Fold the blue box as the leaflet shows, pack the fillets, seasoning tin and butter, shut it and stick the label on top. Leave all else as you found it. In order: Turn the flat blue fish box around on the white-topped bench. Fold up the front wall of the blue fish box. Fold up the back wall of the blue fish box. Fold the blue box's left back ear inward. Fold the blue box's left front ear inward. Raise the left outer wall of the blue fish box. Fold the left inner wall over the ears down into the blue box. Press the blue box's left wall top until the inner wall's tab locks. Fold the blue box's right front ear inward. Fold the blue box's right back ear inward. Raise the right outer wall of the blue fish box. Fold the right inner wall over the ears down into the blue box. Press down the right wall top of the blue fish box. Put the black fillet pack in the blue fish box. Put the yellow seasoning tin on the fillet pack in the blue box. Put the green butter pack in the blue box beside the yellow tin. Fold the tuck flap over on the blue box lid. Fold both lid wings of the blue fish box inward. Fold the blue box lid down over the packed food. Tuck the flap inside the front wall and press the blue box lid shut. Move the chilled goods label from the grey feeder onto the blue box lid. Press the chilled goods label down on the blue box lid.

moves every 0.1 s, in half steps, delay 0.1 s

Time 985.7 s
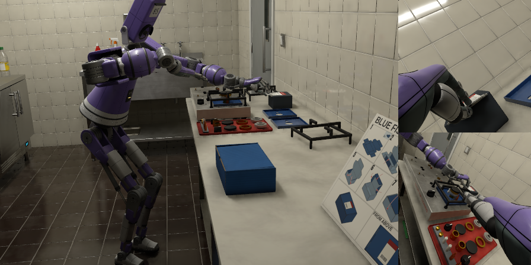C516 R483589726509598520570479568029t555604574i527643597m505653602r482644597e392558686 L591619844569570481432571519001t515462624i521446626m504446625r487450622e485584903

Lt501487495i499512495m501503498r501504498
L503504501
L503486501
L506466501
L506446501
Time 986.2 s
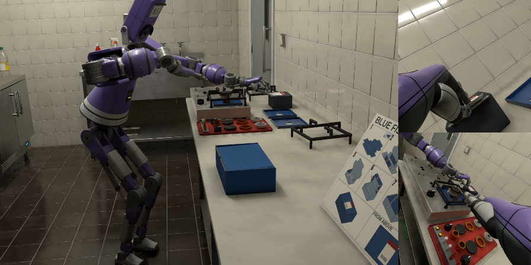C516 R483589726509598520570479568029t555604574i527643597m505653602r482644597e392558686 L591617844569570481432571519000t515460623i520447625m505448623r488453620e485583903

L506434501499500503500i500512495m500501500r500500501
L506428501m500502500r500499501
L510422501501500504500m500504499e508454502
L510420501e507450503
L506416498502500503500i499509496m500505497r500501500e507452500
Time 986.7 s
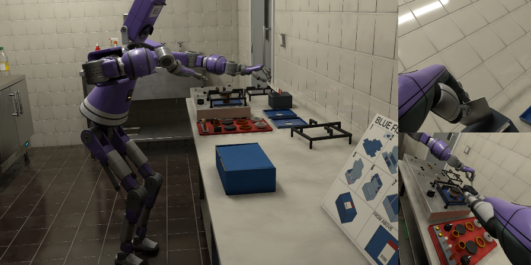C516 R483589726509598520570479568029t555604574i527643597m505653602r482644597e392558686 L593599844567572481430569519000t515459623i521449625m505447624r488453621e486574905

L497412495502500503500e502454503
L489404491e499454506
L482402488499500503500
L480410487501500504500
L484444491
